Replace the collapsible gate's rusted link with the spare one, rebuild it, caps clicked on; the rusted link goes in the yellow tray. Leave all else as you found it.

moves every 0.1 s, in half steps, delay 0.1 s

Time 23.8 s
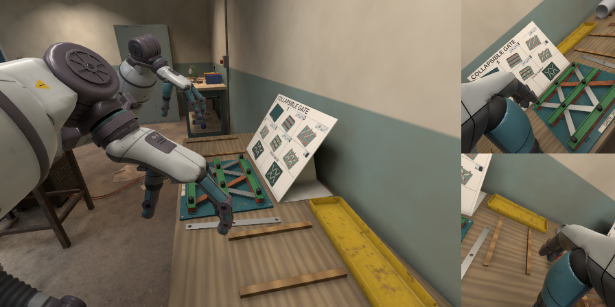C526 R477564319499600500599501484119t521486652i530630654m506630655e420528213 L452550440499600500401499517119t521514652i530370654m506370654e361573494

hold
Li499500500m500502500
Li497500500m500524498
Li494500500m500554482
Li493500499m502567454
Lm503548449
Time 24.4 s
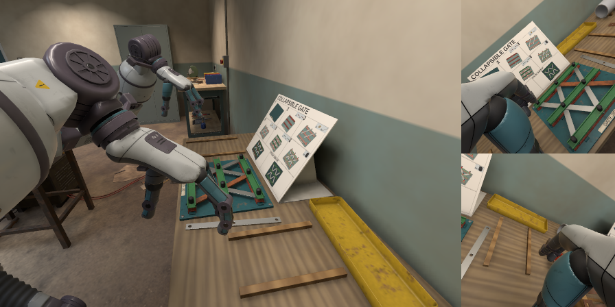C526 R477564319499600500599501484119t521486652i530630654m506630655e420528213 L452550440499600500401499517095t521514652i524372653m506425635e361573494

Lm502521463
hold
Lm500502492
Li499501500m500500494
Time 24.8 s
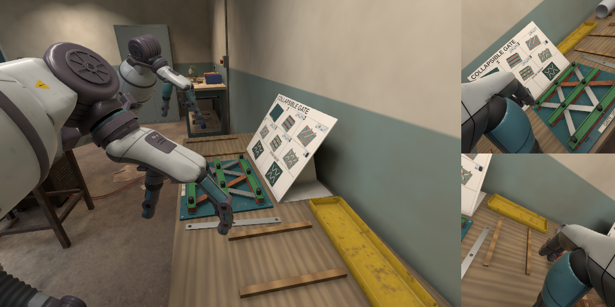C526 R477564319499600500599501484119t521486652i530630654m506630655e420528213 L452550440499600500401499517083t521514652i522374654m508446597e361573494

R497500496 L501502496t500497501i499504500
R495500491 L502506488500498500500t500493501i500507500
R493500481 L505512477500496500500t500490501i500507499
R490500473 L507518465500496498500t500489501i500507499
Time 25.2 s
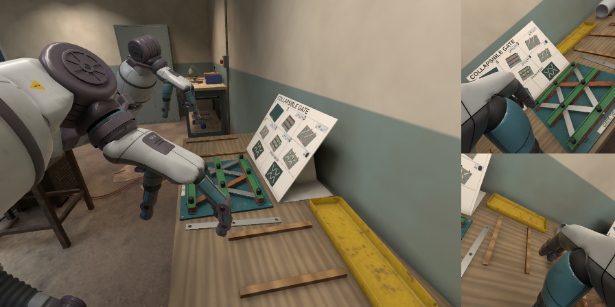C526 R476564316500600500599500484119t521486652i530630654m506630655e419528211 L453552437499600500401499515069t522505653i522385655m508445593e361573494

R485500466 L508526455500494498500t500490500i500507499
R481498460 L511530444500492498500t500490500i500508500
R478498452e468500456 L512534438500492498500t500489500i500510500
R475500445 L512536434500492498500t500489500i500511500
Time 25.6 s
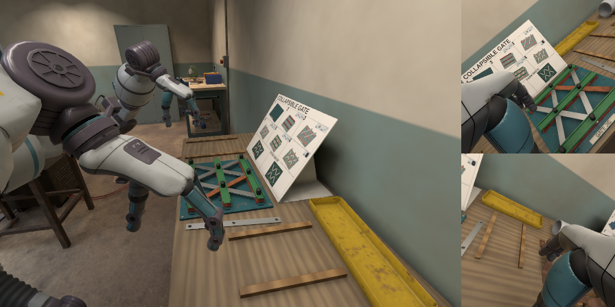C526 R471564306500600500599500483119t521486652i530630654m506630655e413529203 L456559425500600500400500509051t522492653i521396655m508445593e362569495

R474498441 L513538432499490496500t500489500i500511500
R474498441 L513536432499490496500t500490500i500511500
R474500443 L513536432500492498500t500490500i501511500
R474500443e453502452 L513538432500492498500t500491500i501511500
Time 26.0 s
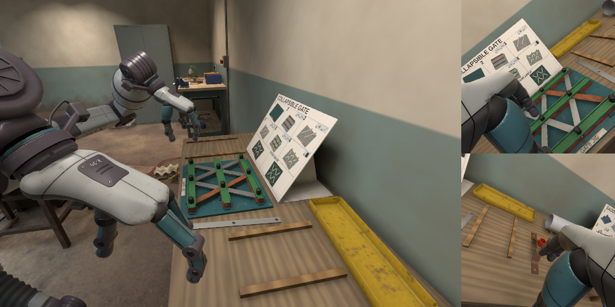C526 R466564295500600500599500484119t521486652i530630654m506630655e404531191 L458566411502600501400502503034t522481653i522408655m508446593e364556495

R474498441 L515538431499490496500t500490500i501510500
R472498441 L513538432497490496500t500490500i500505500
R474500441 L513538432497492496500t500494500i500501500e534410479
R474500441 L515536431499492496500t500494498i501509498m500500499e543400470
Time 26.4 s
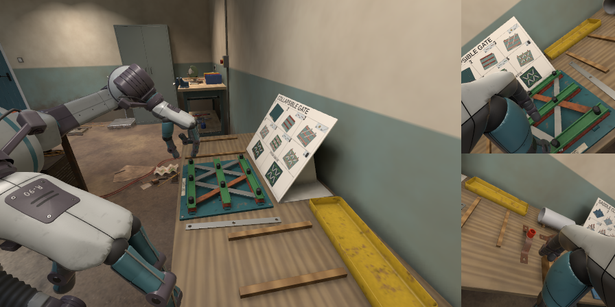C526 R460564282500600500599500484119t521486652i530630654m506630655e393533181 L461574397504600501400504495019t522470654i523416655m508446593e370535492

R474500441 L515536431499490496500t500499500i500502500m501500500e553396459
R474498443 L513534432497490496500t500497500
R477498447 L512536434497490496500t500493499i500504499m500500499
R480498454e452504470 L512534438499488496500t502481495i503517495m500500496
